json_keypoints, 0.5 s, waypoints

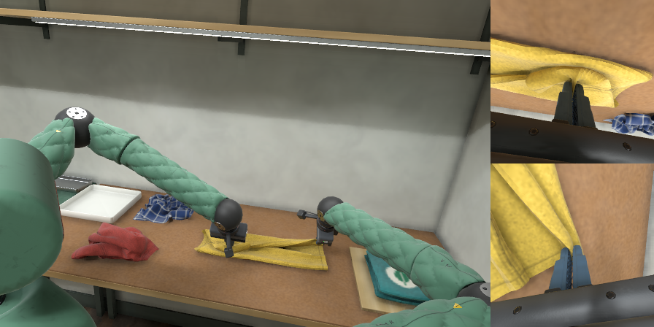R 893 -395 34, 51 10 -85, 84 17 52, 4. L 734 -111 47, 56 11 -82, -16 99 3, 3. Base. Camera -161 -396 680, 90 25 -35, 30 -95 7
{"right": {"points": [830.8, -407.6, 136.2, 882.4, -397.4, 27.7, 902.7, -393.4, 40.4]}, "left": {"points": [667.0, -124.7, 145.5, 732.7, -99.5, 47.5, 736.3, -122.7, 46.9]}, "base": [0.0, 0.0, 0.000]}

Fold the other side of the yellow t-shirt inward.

{"right": {"points": [831.2, -407.8, 135.9, 882.0, -397.9, 26.8, 903.9, -393.6, 40.5]}, "left": {"points": [679.7, -121.3, 166.0, 741.4, -99.4, 64.9, 744.0, -119.6, 64.2]}}
